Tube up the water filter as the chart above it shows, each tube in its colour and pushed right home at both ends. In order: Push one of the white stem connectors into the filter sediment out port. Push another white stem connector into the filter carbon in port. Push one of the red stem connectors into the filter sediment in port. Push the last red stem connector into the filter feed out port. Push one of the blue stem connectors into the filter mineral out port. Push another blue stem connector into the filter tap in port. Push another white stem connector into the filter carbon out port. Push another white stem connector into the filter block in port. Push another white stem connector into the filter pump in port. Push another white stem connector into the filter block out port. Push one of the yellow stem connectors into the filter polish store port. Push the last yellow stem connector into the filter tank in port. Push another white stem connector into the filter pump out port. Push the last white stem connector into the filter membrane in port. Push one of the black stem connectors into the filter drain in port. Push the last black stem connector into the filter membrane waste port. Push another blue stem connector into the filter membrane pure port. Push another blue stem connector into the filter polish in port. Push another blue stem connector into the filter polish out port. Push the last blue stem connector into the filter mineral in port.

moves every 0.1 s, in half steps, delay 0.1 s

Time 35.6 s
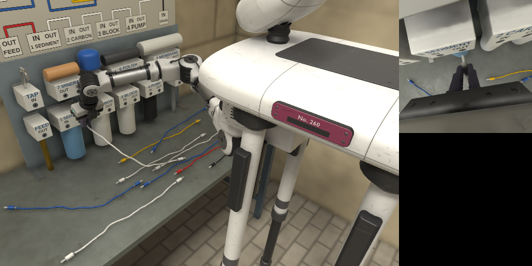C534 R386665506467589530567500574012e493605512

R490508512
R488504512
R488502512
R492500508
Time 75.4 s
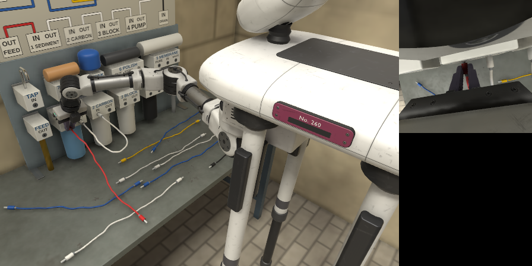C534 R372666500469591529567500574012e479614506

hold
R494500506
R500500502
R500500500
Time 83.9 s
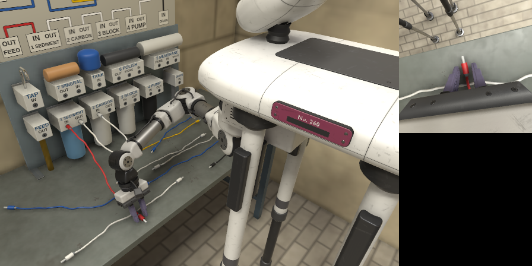C534 R453714429524595478433500426028e491638513

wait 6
R500506500500500500472
hold
hold
hold
hold
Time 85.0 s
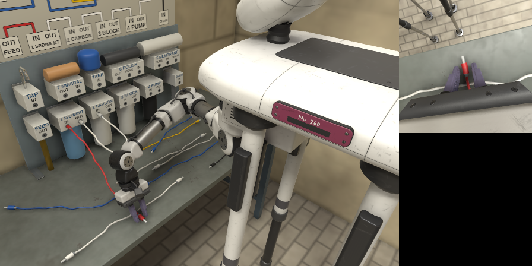C534 R453714429524595478433500426019e491638513

hold
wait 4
R500494502
R498478504500504500500
R488450510500516500500e512468510
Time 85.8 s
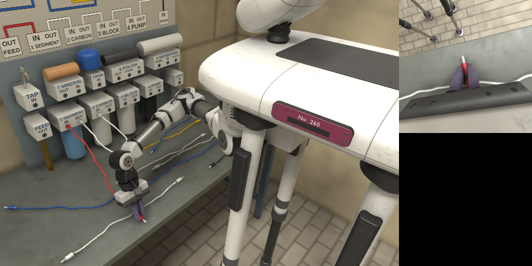C534 R453714429524595478433500426012e491638513

R475432519500530498500
R455442533498552498500
R441464544496568498500
R434480550496576498500e540492515
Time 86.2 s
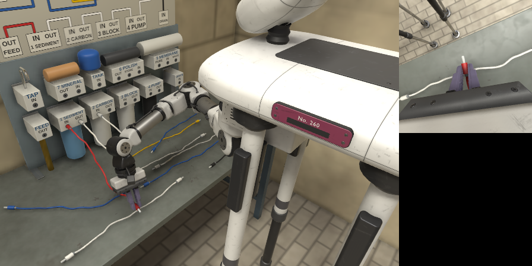C534 R447703433519594473418500443012e496632516

R432486550498578500500
R435486546498578500500
R437480544498578500500e526492509
R437472542498578502500e520482507
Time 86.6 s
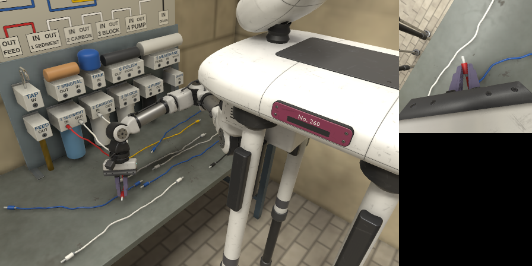C534 R431698445500593464400501503012e505631519

R439466538498578502500e512474504
R439464536498578502500e504468502
R439460536498578502500
R441456536498578502500
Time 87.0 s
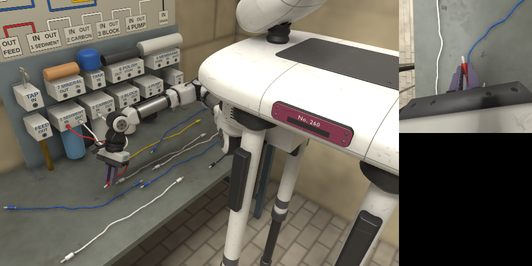C534 R418691453479593469418500557012e506625520

R443454534498578502500
R443452534498578502500e478458491
R443450534500578504500e468450485
R441448532500578504500e463448481
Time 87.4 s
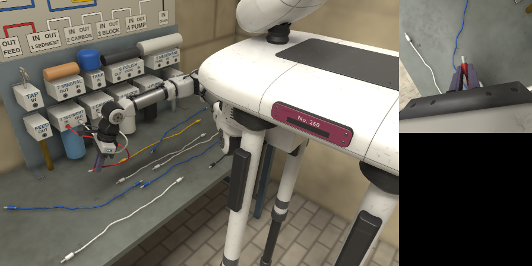C534 R406681460464592484461501592012e502616518

R443448530500578504500e453454475
R443448534500578502500e445456468
R441450536500578502500e441460464
R435452540502578504500e435466458
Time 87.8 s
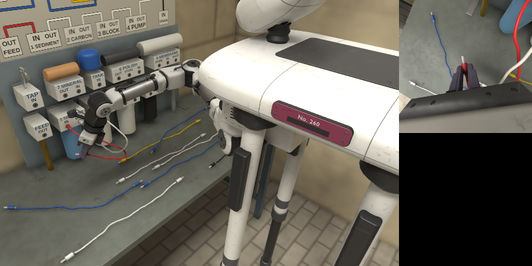C534 R395672466459591504510500599012e494609514

R431456546502576504500e431470452
R428468552502562502500e435486454
R430482552502544502500e445500460
R449498542502524502500e463504473
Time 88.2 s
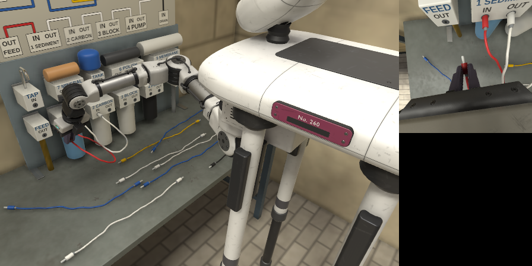C534 R379662477466590526562500579012e477604502

R469504529
R488504514500500500500
R496504504
hold
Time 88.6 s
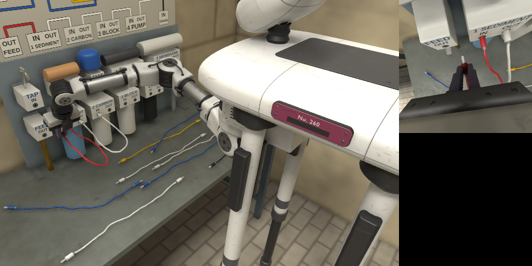C534 R373662482468590529567500574012e475604500

hold
hold
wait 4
R492502498
R480504493
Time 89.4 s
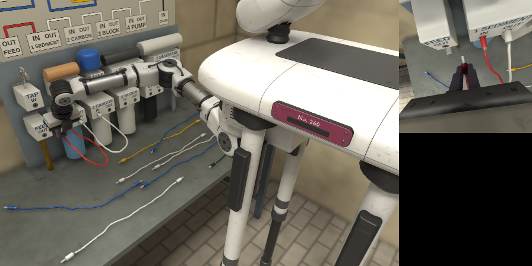C534 R372663482468590529567500574012e474605500

R464508487
R452510485
R458510487
R472506491500500500500
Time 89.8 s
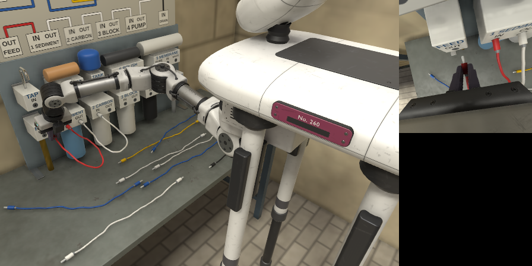C534 R364665479468590529567500574012e467608494

R482504501
R486506508
R488510512
R488508512
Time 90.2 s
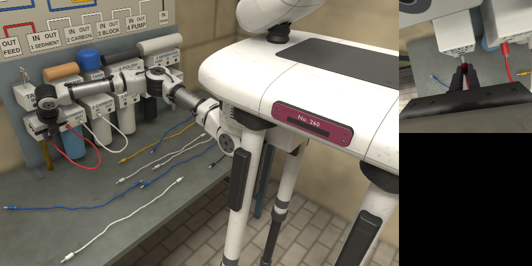C534 R361666480468590529567500574012e465609493

R488504512
R488500512e492498492
R492500508
hold
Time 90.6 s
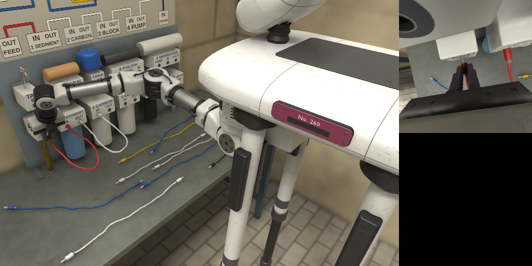C534 R358667482469591529567500574012e464610491

hold
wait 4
R490500512
R483500517
R481500517
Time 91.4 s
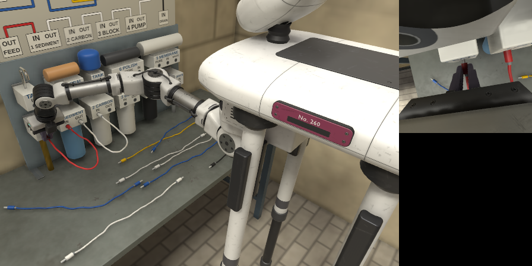C534 R357667482469591528567500574012e463610491

R481500519
R481502519
R488502514
R494502508
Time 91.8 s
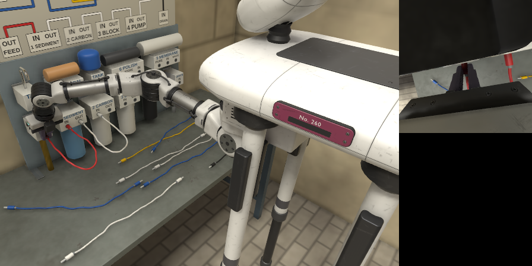C534 R356666483470591528567500574012e462611489

R500502502
hold
R500500502
hold
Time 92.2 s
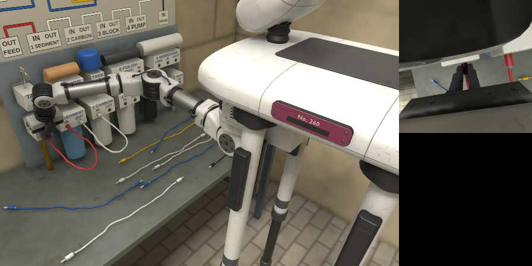C534 R356667483468590528567500574012e463611490

R500500502
hold
hold
hold
R500500502500500500516
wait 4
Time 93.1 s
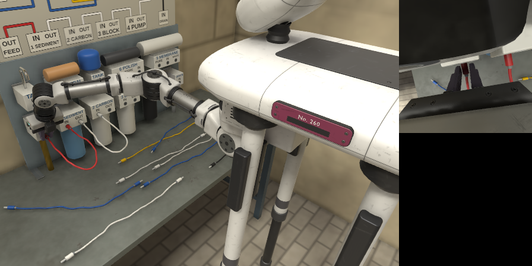C534 R357667484468590528567500574027e463611490

R500500498
hold
hold
R504492494
R510482488
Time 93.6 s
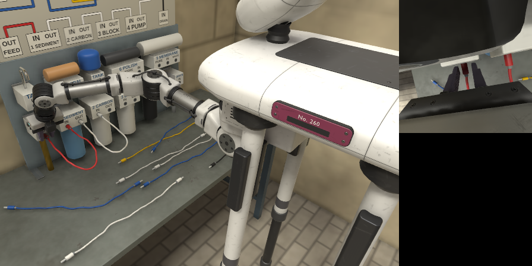C534 R357667483468590529567500574028e463611490

R525462477500496500500e518466511
R539446465500490500500
R556434450500472500500
R568432434500454500500
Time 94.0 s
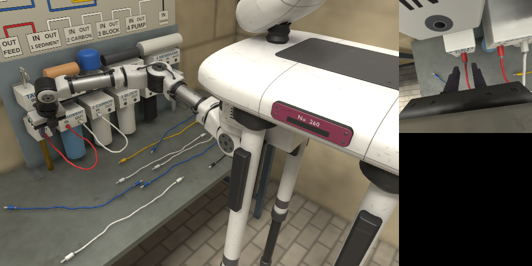C534 R363658477466590527563500578028e466605493

R578430428500442500500e567462546
R582430425500436498500e567466540
R582430423498434498500e559476534
R583432421498434498500e553486530
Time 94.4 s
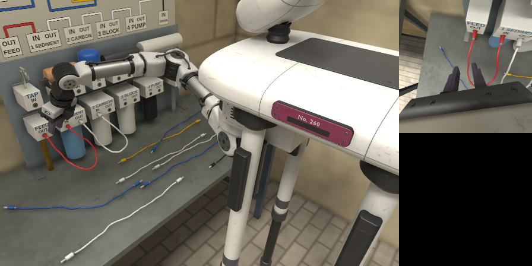C534 R380643462458590511525499597028e480597502

R584432423498434498500e547490525
R586432425500432498500e539498523
R592436431500428500500e535510523
R600446443498424500500e535524527
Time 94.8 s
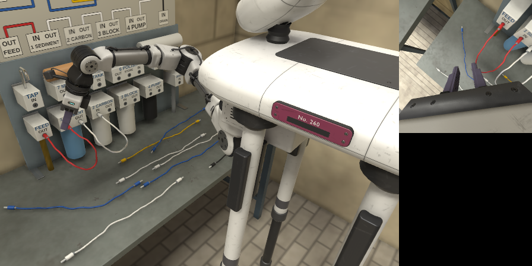C534 R398628446458590491477499597028e490595507

R605470477498422498500e545548537
R606498513498424498500e555568544
R590532553498438498500e567586546
R569556582500454498500e575594542
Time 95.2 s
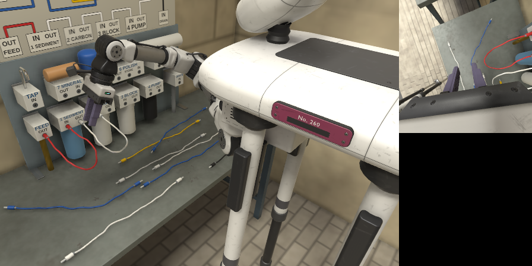C534 R420624444469591471430500572028e500604515

R551572598500470498500e575590532
R539578603500478500500e573584522
R535578605500484500500
R533578605500486498500e570568508
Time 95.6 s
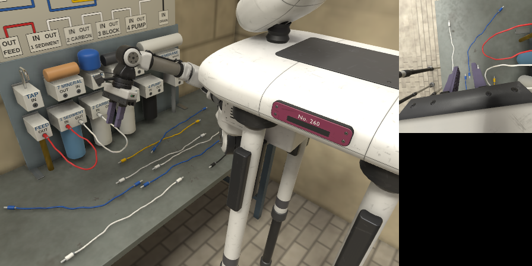C534 R431641468476590464416499554028e519627523

R531578603500486498500e562560502
R531578603500486500500e558554498
R533578603502486500500e554548496
R533576603502486500500e544542493
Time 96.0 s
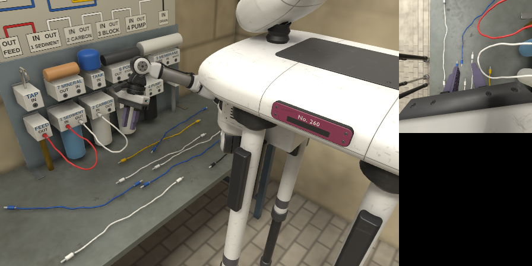C534 R437658490481590462411500545028e532639522

R531576603502486500500e536540491
R531578603500486500500e528534491
R533578601500486500500e520526493
R533578601502486500500e514520494
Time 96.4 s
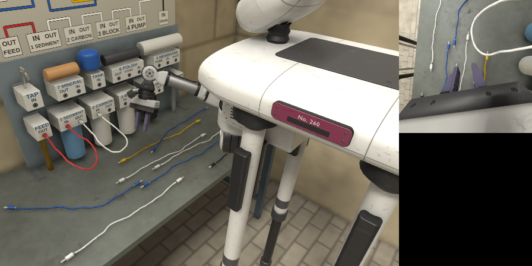C534 R443672509484590460407500537028e538645521

R529580597502486500500
R527584589502488500500
R520588567502490500500
R513588544502494500500e494524494
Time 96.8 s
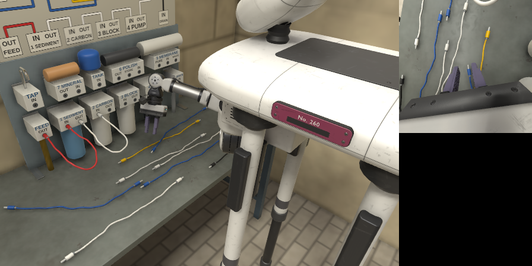C534 R449690528488590459404500528028e540650520

R505570522
R502544510
R500520502
hold
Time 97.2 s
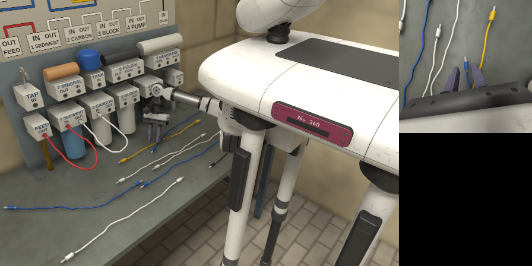C534 R450702533489590459403500526028e539655518

hold
hold
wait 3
R500508496504502498500
R498518494508504496500
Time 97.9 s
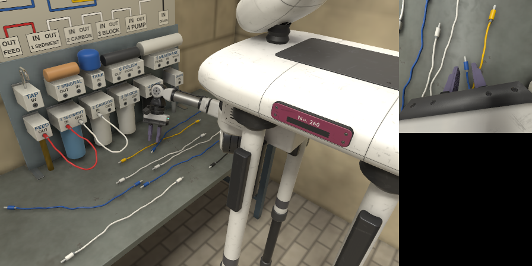C534 R450703533489591459403500526028e539655518

R498534494510506496500
R500544496510508496500
R500544498
R500538500502502498500
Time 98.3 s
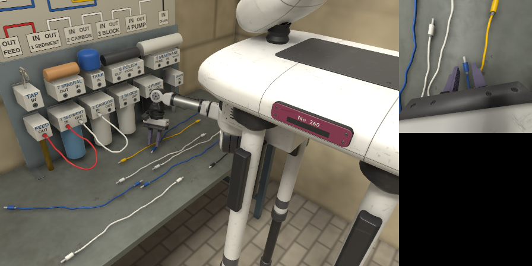C534 R450709532489593466405500530028e540658517

R500524502
R500512502
R502506500
hold
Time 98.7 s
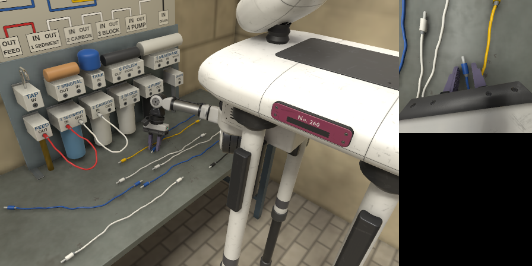C534 R450714532490594467405501531028e540660516

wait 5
R500506500500500498472
hold
hold
hold
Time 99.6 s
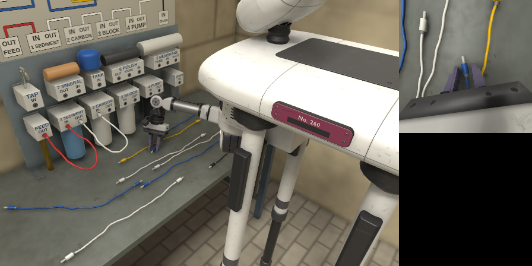C534 R450714532489594467405500531028e540660516

hold
hold
hold
hold
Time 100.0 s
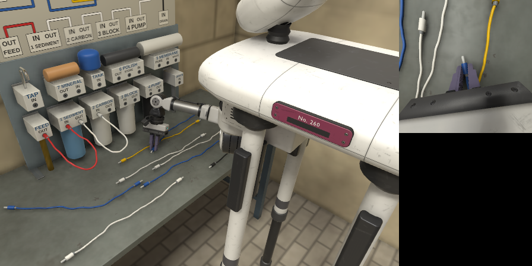C534 R450714532489594467405500531013e540660516

R504494498e506490502
R504476498e504482506
R498446492500504500500e508476508
R495420482500508502500e512474508
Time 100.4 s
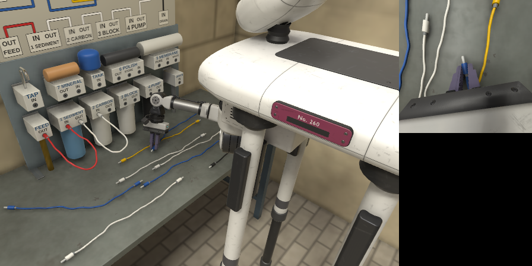C534 R450711532490594467405501531013e540659517

R491408462498518502500e516472508
R488404446498526500500e520478505
R484406427498534500500e518484503
R481408417498538500500e512480504
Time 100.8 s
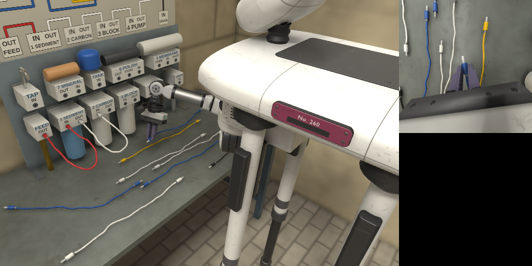C534 R448692523484594469411500545013e543653518

R479410413498540500500
R479410413496540502500
R481412413496540502500
R481412413498540502500e484460511
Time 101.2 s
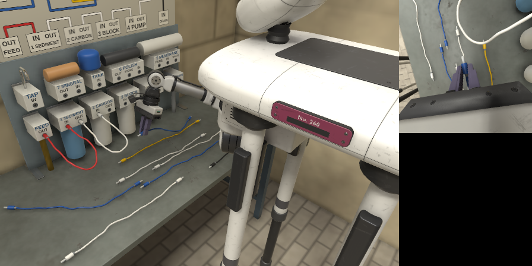C534 R444672504475593474428500569013e545649519

R479410413498540502500e474446515
R479410413498540502500e464438515
R481412413498540502500e456430513
R481412413498540502500e450422510
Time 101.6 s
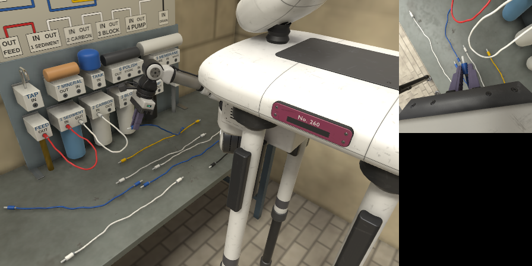C534 R440653486467593482451499587013e539638522

R481412413498542502500
R479410413498542502500
R477410415498542502500
R473410419498546502500e427378474
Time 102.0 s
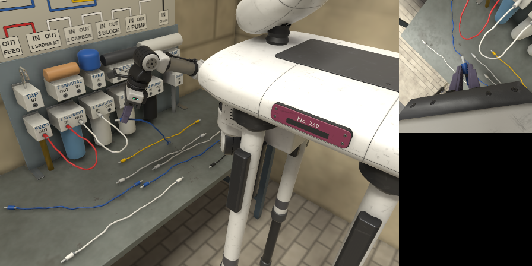C534 R436635467461592492479499598013e526619523

R462408431498554502500
R450414448498562504500
R434442498500564504500
R422476552500562504500e453460469
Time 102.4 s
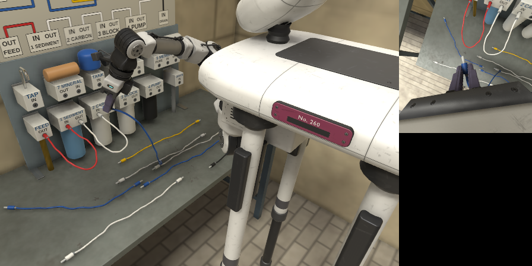C534 R427616454460591508520500598013e511593515

R425508588500550502500e466512495
R435530604500538502500
R443540608502530502500
R447542608502526502500
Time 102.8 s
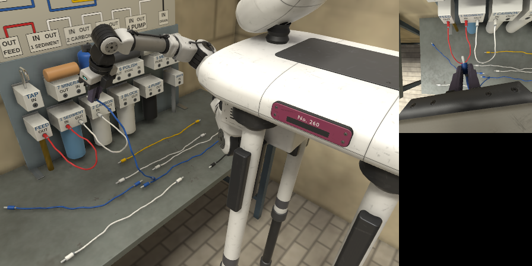C534 R412618472464591521551501586013e503591512

R445542604502524502500e490518504
R441540598502520500500
R441534588502514500500
R444530574500508500500
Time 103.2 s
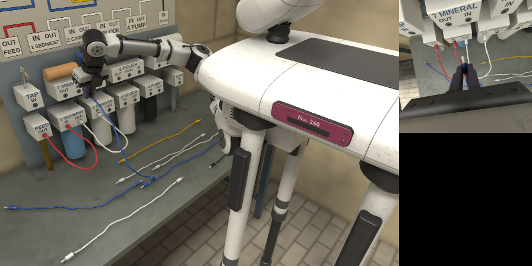C534 R398626495467590528566500576013e498596512

R458524555500504500500e478514495
R473516533
R488508516
hold
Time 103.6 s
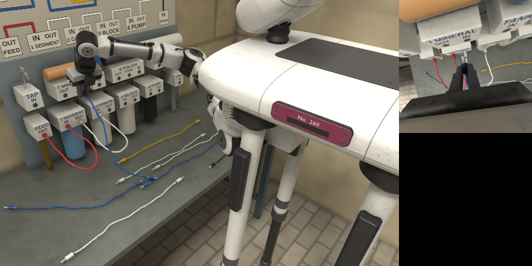C534 R391629502468590529567500574013e495598511

hold
hold
hold
hold
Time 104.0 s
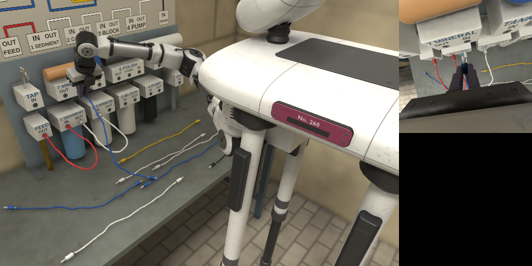C534 R391630503468590529567500574013e495599511

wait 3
R490502498
R478506493
R464510487
R454512485502502502500
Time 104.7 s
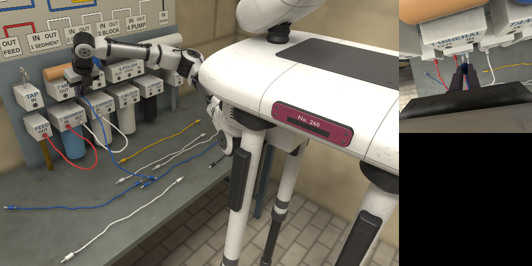C534 R388631502468590528567500574013e493599510

R458508487
R470506491
R482506501
R486508508
